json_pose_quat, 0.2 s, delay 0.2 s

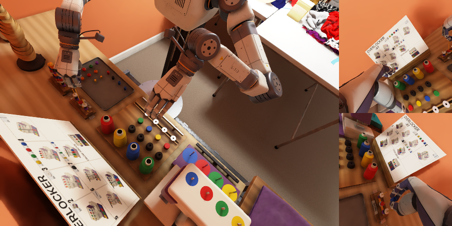R 613 -34 938, -1 0 -100, 77 64 0, 6, tips 15 35 124, 24 56 126, 7 56 125, -10 42 58, -22 41 53. L 500 291 1073, 0 0 -100, -100 0 0, 96, tips 15 12 123, 21 -106 124, 4 -106 125, -13 -107 122, -28 -104 102. Base. Camera 790 448 1550, -50 -19 -85, -65 73 22
{"right": {"position": [0.613, -0.034, 0.938], "rotation": [0.003, -0.425, -0.905, 0.001], "gripper": 0.006, "thumb": [0.015, 0.035, 0.124], "index": [0.024, 0.056, 0.126], "middle": [0.007, 0.056, 0.125], "ring": [-0.010, 0.042, 0.058], "little": [-0.022, 0.041, 0.053]}, "left": {"position": [0.500, 0.291, 1.073], "rotation": [0.000, -0.707, 0.707, 0.001], "gripper": 0.096, "thumb": [0.015, 0.012, 0.123], "index": [0.021, -0.106, 0.124], "middle": [0.004, -0.106, 0.125], "ring": [-0.013, -0.107, 0.122], "little": [-0.028, -0.104, 0.102]}, "base": [0.000, 0.000, 0.000]}

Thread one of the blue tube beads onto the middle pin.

{"right": {"position": [0.631, -0.034, 0.929], "rotation": [0.001, -0.426, -0.905, -0.001], "gripper": 0.000, "thumb": [0.016, 0.042, 0.122], "index": [0.023, 0.054, 0.124], "middle": [0.006, 0.053, 0.124], "little": [-0.021, 0.041, 0.053]}, "left": {"position": [0.500, 0.290, 1.074]}}
